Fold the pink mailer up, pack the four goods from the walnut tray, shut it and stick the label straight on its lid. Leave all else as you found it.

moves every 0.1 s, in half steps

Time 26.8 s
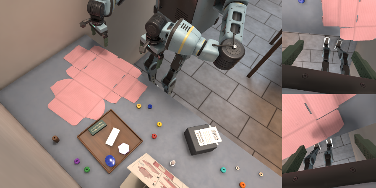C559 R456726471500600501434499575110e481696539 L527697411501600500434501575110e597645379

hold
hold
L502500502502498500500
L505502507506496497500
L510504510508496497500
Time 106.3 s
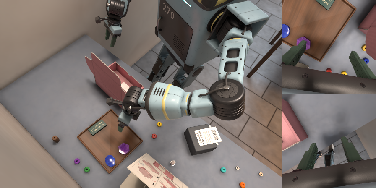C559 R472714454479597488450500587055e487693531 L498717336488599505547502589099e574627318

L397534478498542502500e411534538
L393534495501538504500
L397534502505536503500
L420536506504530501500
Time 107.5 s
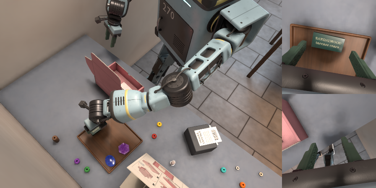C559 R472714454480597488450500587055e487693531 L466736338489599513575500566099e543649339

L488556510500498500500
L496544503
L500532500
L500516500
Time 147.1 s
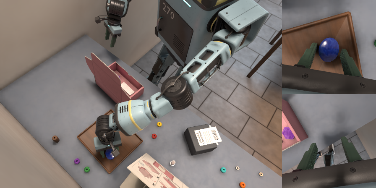C559 R472714454479597488450500587055e487693531 L484745306507597476404500471054e545655339

L500500500500500500497
hold
L500500500500500500497
hold
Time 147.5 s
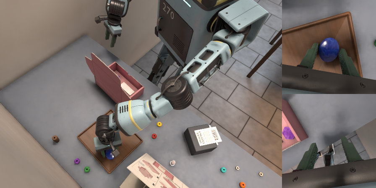C559 R472714454479597488450500587055e487693531 L484745306507597476404500471048e545655339

L500500500500500500497
hold
L500500500500500500497
hold
L500500500500500500497
hold
L500492500
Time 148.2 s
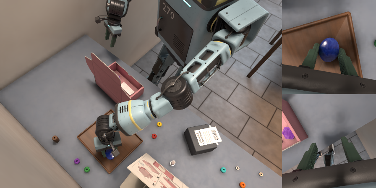C559 R472714454479597488450500587055e487693531 L484745306507597476404500471043e545655339

L500478500e502476487
L500458500500500500497
L504442501502500500500
L517438515506506499500
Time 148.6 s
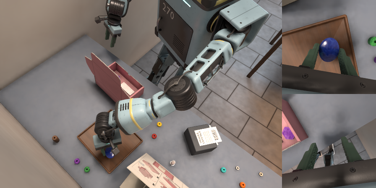C559 R472714454479597488450500587055e487693531 L484737307507597477404500471043e547648335

L541442535511514496500
L560450552517522495500e568444445
L570456563520526497500e572450451
L574462572520530497500e574462457
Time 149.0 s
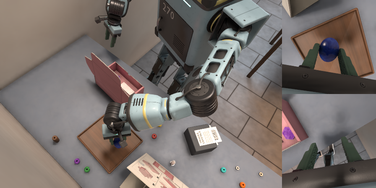C559 R472714454479597488450500587055e487693531 L493726315507599485401504483043e561637324

L572466577518532497500e569472465
L569470579516532499500e564478472
L563470582514532501500e555480478
L558476589511534502500e544486484
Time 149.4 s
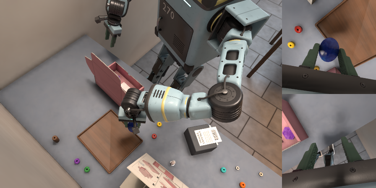C559 R472714454479597488450500587055e487693531 L510718334504600497401505511043e575631317

L547480593507534505500e531490490
L534480598503536508500e512490498
L518488602502536510500e487496504
L498494604498534513500e460498513
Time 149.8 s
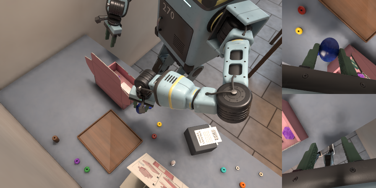C559 R472714454479597488450500587055e487693531 L517714355498600499407498537043e578629316

L475496602494530513500
L458500595492526512500
L445506589490524510500
L433508581490520510500e401506558
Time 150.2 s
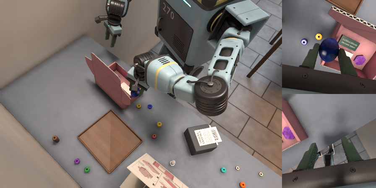C559 R472714454479597488450500587055e487693531 L509714376488599494417494555043e560630324

L426510576489518508500e402504566
L421510571489516506500e411510571
L418512567491512504500e420514575
L415512562490512502500e427514580
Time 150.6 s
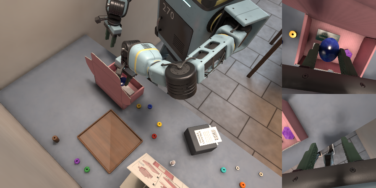C559 R472714454479597488450500587055e487693531 L492717392483598488424495565043e540632339

L415516560492510499500e435518583
L422518552494508499500e445520579
L440516539496506499500
L461514523496504499500
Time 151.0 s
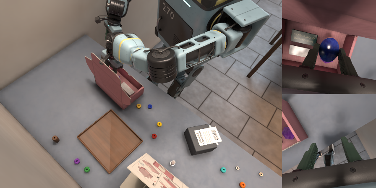C559 R472714454479597488450500587055e487693531 L476720402483597484429499570043e528636356

L481506509498502500500
hold
hold
hold
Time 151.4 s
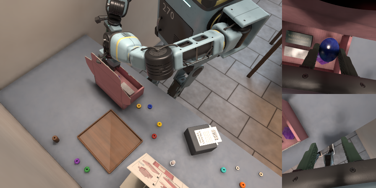C559 R472714454479597488450500587055e487693531 L473721404483597483429500571043e527637358

hold
L500530498
L497562496
L497574496
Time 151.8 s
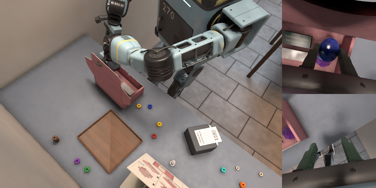C559 R472714454479597488450500587055e487693531 L473728404483597483429500571043e527642359

L497570496e499538516
L498560498
L500550498
L500538500
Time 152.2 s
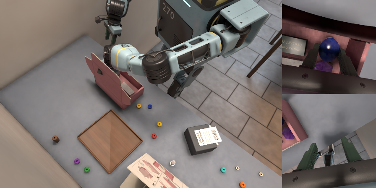C559 R472714454479597488450500587055e487693531 L472741403483597483430500571043e527650363

L500528500
L500514498
hold
hold
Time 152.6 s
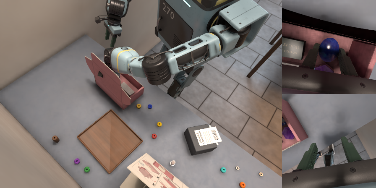C559 R472714454479597488450500587055e487693531 L472745403483597483430500571043e527653363

hold
L500500500500500500509
hold
hold
hold
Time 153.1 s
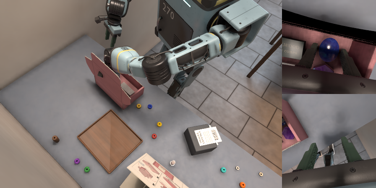C559 R472714454479597488450500587055e487693531 L472745403483597483430500571052e527653363

L500486500
L500460500
L500426500e497448482
L502396502e498428476
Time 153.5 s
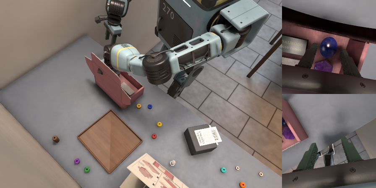C559 R472714454479597488450500587055e487693531 L472739403483597483430500571052e527647361

L510378500497504505500e505418471
L522378496491508508500e511416468
L530378495490510512500e517412469
L537382493488512514500e521414470
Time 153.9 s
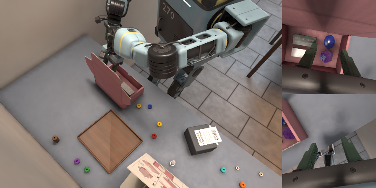C559 R472714454480597488450500587055e487693531 L476710403476595479433499574052e529629354

L535392492486512515500
L529418493490510510500
L516450497493506505500
L506478499
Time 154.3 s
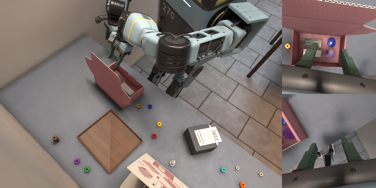C559 R472714454479597488450500587055e487693531 L482692401467591474439500579052e533616350

hold
hold
hold
B496502503
